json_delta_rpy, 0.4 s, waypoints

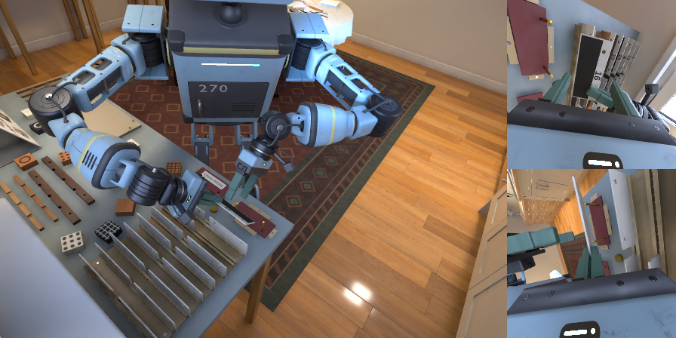R 486 -56 118, -25 74 -63, 46 -48 -75, 2. L 489 1 146, 45 -47 -76, 53 -54 65, 73. Base. Camera 993 -70 767, -69 14 -71, 12 99 8

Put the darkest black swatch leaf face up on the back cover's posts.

{"right": {"position": {"x": -1.8, "y": 0.9, "z": -0.4}, "rotation": {"roll": 1.6, "pitch": 1.1, "yaw": 0.0}, "grip": 0.00}, "left": {"position": {"x": 12.8, "y": -13.1, "z": -33.2}, "rotation": {"roll": 0.6, "pitch": -0.2, "yaw": 0.0}}, "base": {"forward": 0.0, "left": -0.1, "turn_left": 0.0}}
